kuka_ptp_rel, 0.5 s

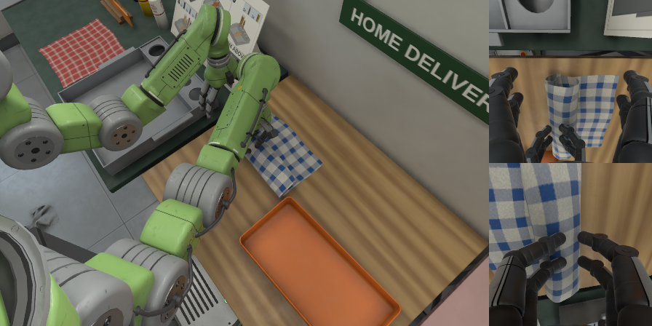R joints -34 18 39 36 140 127 -12, 467 95 69, -18 -1 -98, -98 -2 18, 14, tips 18 -13 145, 18 17 147, -18 17 147, -18 -14 146. L joints 6 -6 46 72 123 144 -62, 492 242 104, 0 0 -100, 100 2 0, 126, tips 18 75 147, 18 -74 146, -18 -74 146, -18 74 147. Torso joints 768. Base. Camera 241 -309 840, 20 42 -89, 82 -57 -8

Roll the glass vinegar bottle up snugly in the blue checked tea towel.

R: PTP_REL {A1 2.91, A2 17.36, A3 -16.29, A4 -6.62, A5 5.78, A6 -15.29, A7 4.94}
R: GRIP(19.6)
R: SET_thumb({thumb_x 0.1, thumb_y -1.9, thumb_z 0.9})
R: SET_ring({ring_x 0.0, ring_y -2.5, ring_z 1.7})
L: PTP_REL {A1 0.00, A2 -0.10, A3 0.11, A4 0.05, A5 -0.07, A6 0.10, A7 -0.07}
